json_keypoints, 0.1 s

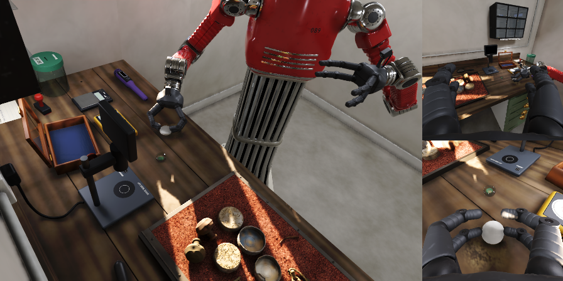R 401 -426 18, 81 -3 -59, -4 -100 0, 28, tips 18 -23 129, 18 21 129, -18 27 130, -18 -27 130. L 423 49 315, 34 -94 -7, -94 -34 -2, 126, tips 18 74 147, 18 -74 147, -18 -74 147, -18 74 147. Camera 1103 -319 706, -71 6 -71, -5 99 13
{"right": {"points": [304.8, -422.5, 89.4, 402.3, -401.8, 18.5, 400.5, -450.0, 18.3], "thumb": [18.4, -23.5, 129.4], "index": [18.4, 20.7, 128.6], "middle": [-18.4, 26.7, 129.9], "ring": [-18.4, -26.7, 130.1]}, "left": {"points": [381.7, 161.5, 322.9, 354.2, 24.1, 312.8, 491.4, 74.0, 316.3], "thumb": [18.4, 74.0, 146.6], "index": [18.4, -74.1, 146.5], "middle": [-18.4, -74.1, 146.5], "ring": [-18.4, 74.1, 146.5]}}

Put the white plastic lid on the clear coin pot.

{"right": {"points": [325.8, -426.4, 103.2, 422.5, -401.9, 32.3, 422.6, -449.7, 32.1], "thumb": [18.4, -24.2, 129.4], "index": [18.4, 20.9, 128.5], "middle": [-18.4, 21.3, 128.3], "ring": [-18.4, -22.1, 128.7]}, "left": {"points": [381.9, 161.5, 322.9, 354.3, 24.1, 312.8, 491.6, 74.0, 316.3]}}
